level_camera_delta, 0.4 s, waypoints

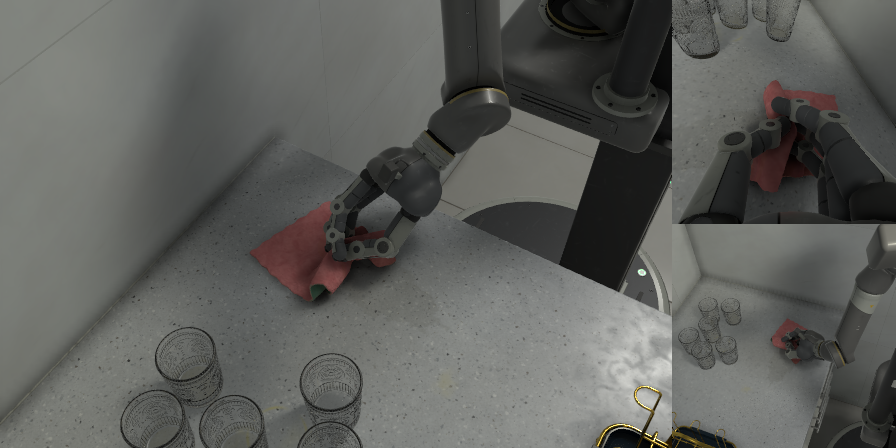R -27 876 638, -67 60 -44, -64 -16 75, 0, tips 0 -3 174, 30 -7 172, 0 20 181, -30 7 172. Camera 1767, -4 79 62, 100 5 0

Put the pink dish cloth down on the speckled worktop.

R450467514502503503500t500521488i500500500m500474490r500503502
